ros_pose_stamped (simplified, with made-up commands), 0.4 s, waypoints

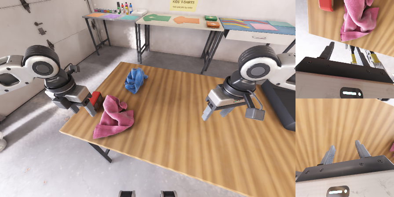R 342 -242 180, 1 -1 -100, -21 98 -1, 63. L 362 243 173, 2 -3 -100, -21 -98 2, 64. Base. Head 0 48. Camera 119 0 518, 67 0 -74, 0 -100 0
right_pose: {position: {x: 0.3417, y: -0.2425, z: 0.1798}, orientation: {x: -0.104, y: 0.995, z: -0.004, w: 0.003}}
right_gripper: {position: 0.0635}
left_pose: {position: {x: 0.3624, y: 0.2426, z: 0.1734}, orientation: {x: 0.994, y: -0.107, z: 0.013, w: 0.013}}
left_gripper: {position: 0.0635}
base: {forward: 0.0000, left: 0.0000, turn_left: 0.000}
head: {pan: 0.001, tilt: 0.839}

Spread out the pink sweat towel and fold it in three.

right_pose: {position: {x: 0.3654, y: -0.1851, z: 0.1751}, orientation: {x: -0.315, y: 0.949, z: -0.004, w: 0.003}}
right_gripper: {position: 0.0605}
left_pose: {position: {x: 0.3635, y: 0.2468, z: 0.1625}, orientation: {x: 0.974, y: -0.222, z: 0.030, w: 0.039}}
left_gripper: {position: 0.0605}
